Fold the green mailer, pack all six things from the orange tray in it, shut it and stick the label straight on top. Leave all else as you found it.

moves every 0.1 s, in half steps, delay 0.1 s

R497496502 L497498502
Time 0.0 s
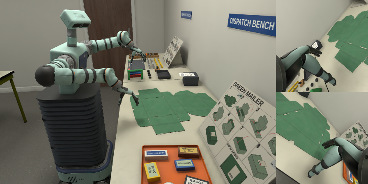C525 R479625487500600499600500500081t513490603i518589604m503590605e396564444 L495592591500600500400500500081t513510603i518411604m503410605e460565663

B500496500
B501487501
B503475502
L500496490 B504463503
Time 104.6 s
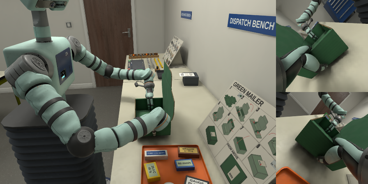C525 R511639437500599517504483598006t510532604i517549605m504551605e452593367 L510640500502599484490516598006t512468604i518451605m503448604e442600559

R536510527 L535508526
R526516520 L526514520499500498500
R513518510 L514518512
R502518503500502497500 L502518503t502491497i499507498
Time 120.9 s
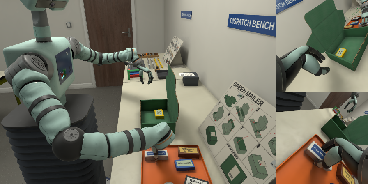C525 R511645406500600500501500600031t513517604i518560605m503561605e448584355 L506609523501597474408511538025t513480604i517442606m503442605e425583585

R497464500
R499430506500506500500
R498418534498530501500
R496420566498556501500
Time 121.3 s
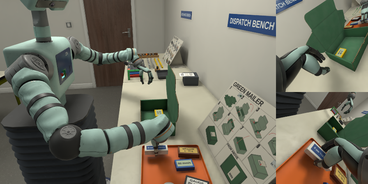C525 R511635408500600500506500600031t513517605i518560605m503561605e448581352 L506609523501597474408511538025t513480604i517442606m503442605e425583585

R496432589500576500500e505474491
R494446603502586499500e520490513
R495462615503586500500e539512541
R497474624502582499500e556532576
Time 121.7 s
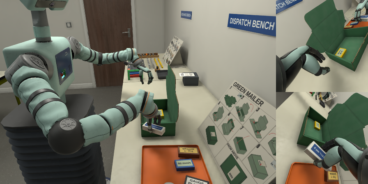C525 R510622427499600498560502580031t513517605i518560605m503561605e450575351 L506608523501597474408511538025t513480604i517442606m503442605e425583585

R498484628502578499500
R498490631500572497500
R498496631500568497500
R495506625500564497500
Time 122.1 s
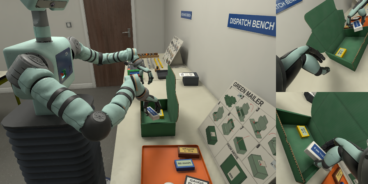C525 R510620455499600500594501535031t513517605i518560605m503561605e462582372 L506609523501597474408511538025t513480604i517442606m503442605e425583585

R495544598499550498500
R495582562499532498500
R495590526499516498500
R496580505
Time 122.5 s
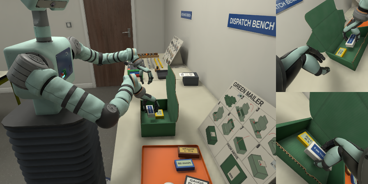C525 R509632474499600500600501503031t513517605i518560605m503561605e465591399 L506609524501597474408511538025t513480604i517442606m503442605e425583585

R496562498e491514507
R496544498e495506504
R498522497
hold
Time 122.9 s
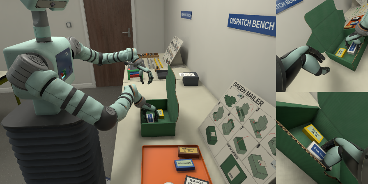C525 R509645474500600500600500502031t513517605i518560605m503561605e463594401 L506609523501597474408511538025t513480604i517442606m503442605e425583585

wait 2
R499498498
hold
Rt501510498i499493499m500497499
Rt500501500i500500501m500500501
R499496498t500499500i500501500m500501500
R498494497t500499500i500502500m500502500
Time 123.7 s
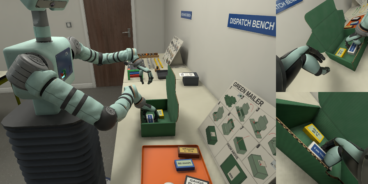C525 R509645474500600500600500503032t512516605i518560606m503561605e463595401 L506609524501597474408511538025t513480604i517442606m503442605e425583585

R498478497t500498500i500502500m500502500
R497450500t500498500i500503500m500503500
R498420497500498500500t500492500i500509500m500508500
R498396491t500488500i500513500m500513500e521470491
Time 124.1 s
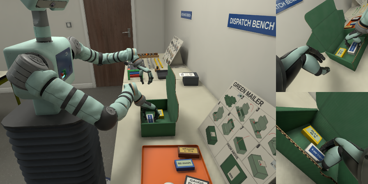C525 R509640474500600500600500503037t512514605i518563606m503563605e463594401 L506609524501597474408511538025t513480604i517442606m503442605e425583585

R503402468496488498500t500487500i500515500m500514500
R507434427489470496500
R510464396486460495500
R512486382485456494500
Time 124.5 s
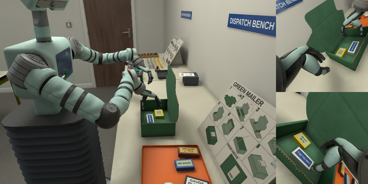C525 R510621466502600497599498514064t512501605i518578606m503578605e467587391 L506609524501597474408511538025t513480604i517442606m503442605e425583585

R514496378485454494500
R514500378485454494500
R519502381486456495500
R526508384486462495500e457450415
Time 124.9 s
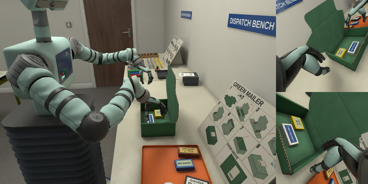C525 R514620440510599488589497546067t512499605i518579606m503579605e460580365 L506609523501597474408511538025t513480604i517442606m503442605e425583585

R534512387489466496500
R540516388491468495500
R543516389491470495500
R544518390491472495500
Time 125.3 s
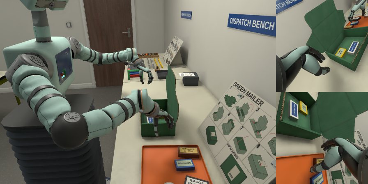C525 R522623415518597483573499569068t512499605i518580606m503579605e451570350 L506609523501597474408511538025t513480604i517442606m503442605e425583585

R545518392491472495500
R545516392489472496500
R544516390489470496500
R542518391491470495500
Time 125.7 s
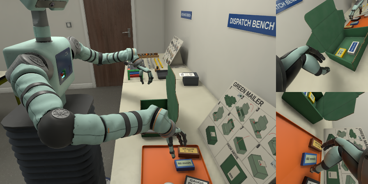C525 R532628391524595481556502583068t512499605i518580606m503579605e448565346 L506608523501597474408511538025t513480604i517442606m503442605e425583585

R538516405491474495500
R528512428492480496500
R517506457493488498500
R507502482496494498500
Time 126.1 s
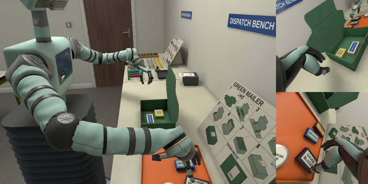C525 R541632370531593481540506592068t512499605i518580606m503579605e451570349 L506608523501597474408511538025t513480604i517442606m503442605e425583585

hold
hold
hold
hold
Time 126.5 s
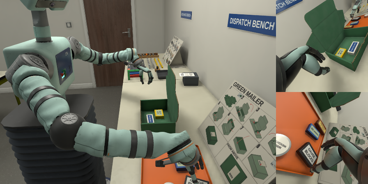C525 R543632368532593480537507593068t512499605i518580606m503579605e452571351 L506608523501597474408511538025t513480604i517442606m503442605e425583585

R498514501t500502500i500499500m500498500
R498532501i499500500m500499500
R497538500t501508501i500496501m500497500
R496536501t500501500i500498500m500499500
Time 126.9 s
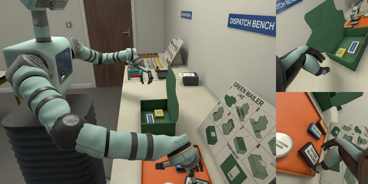C525 R543636368532593480537507593065t512500605i518579606m503578605e452573352 L506609523501597474408511538025t513480604i517442606m503442605e425583585

R496532501t500505500i500497500m500498500
R498526501t500498499i500503499m501500500
R498514501t500500499i500502500m500499500
R497504500t500497500i500501500m500501500
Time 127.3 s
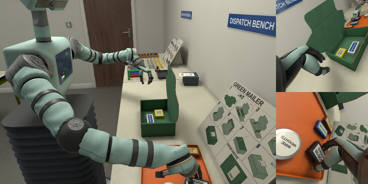C525 R543644368532593481537507593059t513505605i517576606m503577605e453578355 L506608523501597474408511538025t513480604i517442606m503442605e425583585

Rt500498500
Ri502500499
Rt500503500m500497500
Rt500504500i501497500m500495500
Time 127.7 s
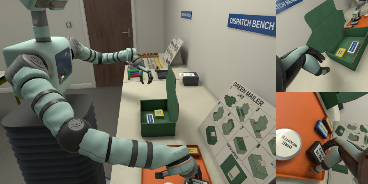C525 R542644368532593481537506593062t513502605i516577606m503577605e453578356 L506608523501597474408511538025t513480604i517442606m503442605e425583585

Rt500505500i501494500
R497502500t500504500m500495500
Rt500504500i501494500m500495500
Rt500504500i501493501m500495500
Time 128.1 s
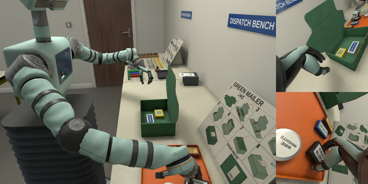C525 R543644369532593481537506593055t513506605i517575605m504572605e453578356 L506609523501597474408511538025t513480604i517442606m503442605e425583585

Rt500499500m500495500
Rm500495500
Ri501495500m500500499
Ri501496500m500501500
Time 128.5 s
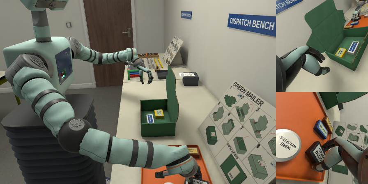C525 R543644369532593481537506593051t513506605i517573606m504567606e453578356 L506609524501597474408511538025t513480604i517442606m503442605e425583585

hold
Ri501495500
hold
hold
Ri501495500
Ri501495500
hold
Ri501495500
Ri501495500
hold
Ri501494501
hold
Ri501495500
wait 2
Ri501495500
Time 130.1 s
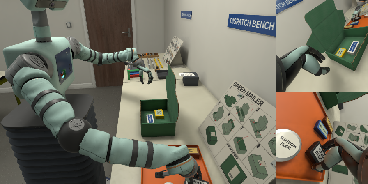C525 R543644369532593481537506593050t513506605i517569605m504568605e453578356 L506609523501597474408511538025t513480604i517442606m503442605e425583585

hold
hold
Ri501495500
hold
Ri501500500
Rt500508500i501495500m500497500
Rt501515499i501491499m500495499
Rt501520497i500487498m500493498
Rt501518498i500486498
Rt501519497i500484498m500491498
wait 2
R498470497i501485498
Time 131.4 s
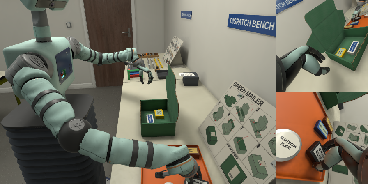C525 R542644369532593481537506593045t513509605i517567605m503567605e453578356 L506609524501597474408511538025t513480604i517442606m503442605e425583585

R497438502498502501500
R484424535498510501500
R467430571500518500500
R455448598500524500500
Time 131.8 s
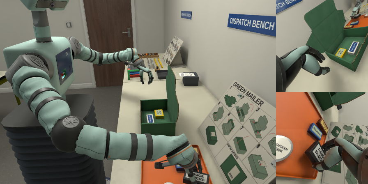C525 R542635371531593479540507591045t513509604i518566605m503566605e451572350 L506609523501597474408511538025t513480604i517442606m503442605e425583585

R448468613501528502500
R448478619501530502500
R449478618503530500500
R451476616503530500500
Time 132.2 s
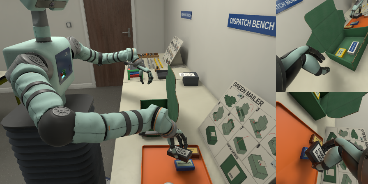C525 R531627394526592472558508581045t513508604i518566605m504566605e449564346 L506608523501597474408511538025t513480604i517442606m503442605e425583585

R451474616503530500500
R451476616500532500500
R456478617500536500500
R477482621501546502500
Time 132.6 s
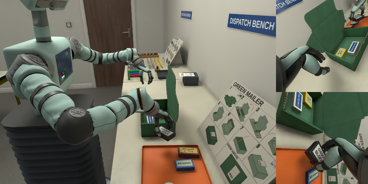C525 R520622419520593467575507565045t513508604i518566605m504566605e456570355 L506608523501597474408511538025t513480604i517442606m503442605e425583585

R501488623501558502500
R521496623500568500500
R529508616500568500500
R523546588500552500500
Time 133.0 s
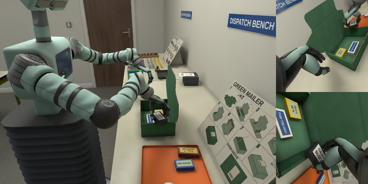C525 R519620445505593463595507529045t513508604i518566605m504566605e470577384 L506609523501597474408511538025t513480604i517442606m503442605e425583585

R510584553500534500500
R503590520500516500500e489526554
R498576501e490518526
R498558494
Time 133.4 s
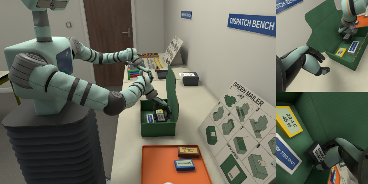C525 R522635459494592462600507501045t513508604i518566605m504566605e471582407 L506609524501597474408511538025t513480604i517442606m503442605e425583585

R496542495
R498522497
Rt500521497m500494499
R498504497
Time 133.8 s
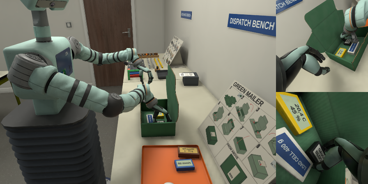C525 R523644459494592462600506501045t513508604i517565605m504565605e469585409 L506608524501597474408511538025t513480604i517442606m503442605e425583585

R498504497
Rt501516498i500490498m500495499
Rt500505500i500497500m500498500
Rt500499500i500501500m500501500
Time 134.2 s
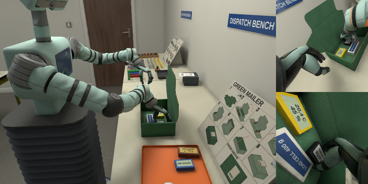C525 R523644459495593463600506501045t513508604i517565605m503566605e469585409 L506609524501597474408511538025t513480604i517442606m503442605e425583585

R498500497t500499500i500502500
R498494497t500499500i501503500m500503500
R499470496t500499500i501503500m500503500
R499438496t500495500i500507500m500507500
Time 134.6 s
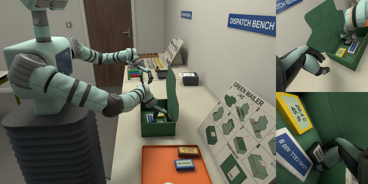C525 R522644459495593463600506501049t513505604i517567605m503567605e469585409 L506609524501597474408511538025t513480604i517442606m503442605e425583585

R497410492t500492500i500510500m500510500
R493396485503502500500t500496500m500509500e518466471
R484416449509506498500t500499500m500508499e509476433
R476446413515508496500
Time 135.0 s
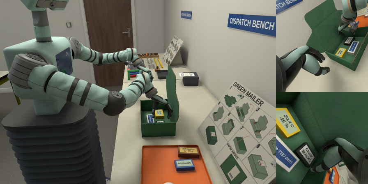C525 R522627458494593464600506501064t513499605i517576605m503576606e472580403 L506609524501597474408511538025t513480604i517442606m503442605e425583585

R471474391518508497500m500501500
R471494381519510498500m500499500
R477506379518510497500
R485510380515508496500
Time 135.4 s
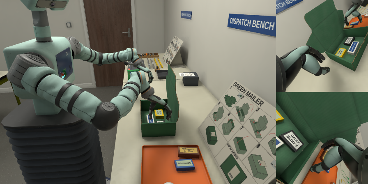C525 R517620437496597477600503496065t513500605i517578605m503579605e466580378 L506609523501597474408511538025t513480604i517442606m503442605e425583585

R495514380512506499500m500499500
R502518382510506500500
R504520384509506498500e440474422
R504518384509504498500
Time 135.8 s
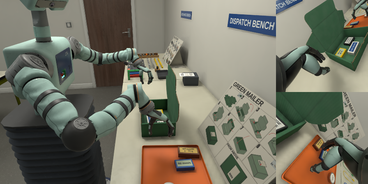C525 R516624411497599487600502491065t513500605i517578605m503578605e453579356 L506608523501597474408511538025t513480604i517442606m503442605e425583585

R505516382509504498500
R506518384508504497500
R505518385509506495500
R504516388510506497500
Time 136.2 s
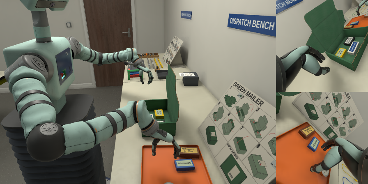C525 R518628386498600494599501489065t513500605i517578605m503578605e440572342 L506608523501597474408511538025t513480604i517442606m503442605e425583585

R503512409508504497500
R504508436503502498500
R500504467502502499500
hold
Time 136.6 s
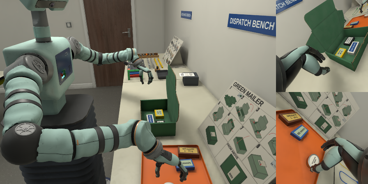C525 R519632366500600500599500486065t513500605i517578605m503578605e432568337 L506608523501597474408511538025t513480604i517442606m503442605e425583585

R498498501500500500500
hold
hold
R497496500
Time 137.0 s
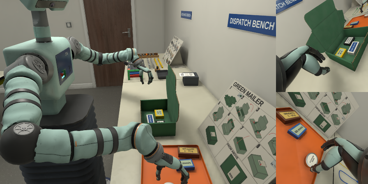C525 R519632365500600500599500485065t513500605i517578605m503578605e432568336 L506609523501597474408511538025t513480604i517442606m503442605e425583585

hold
R498506501t500502500i500497500m500499500
R498524501t500508500i500493500m500497500
R498536501t500502500i500497500m500499500
R497538500t500509500i500494500m500496500
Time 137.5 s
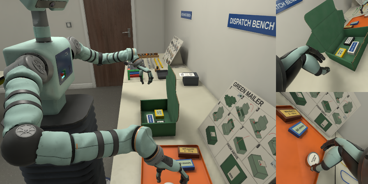C525 R519636365500600500599500485058t513504605i517573605m503576605e432569337 L506609523501597474408511538025t513480604i517442606m503442605e425583585

R497534500t500498500i501503500m500499500
R498530501
R498522501
hold
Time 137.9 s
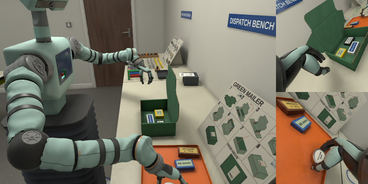C525 R519644365500600500599500485058t513504605i518575605m503575605e432575339 L506608523501597474408511538025t513480604i517442606m503442605e425583585

hold
hold
Rt500504500i500494500m500495500
hold
Rt500505500i500494500m500495500
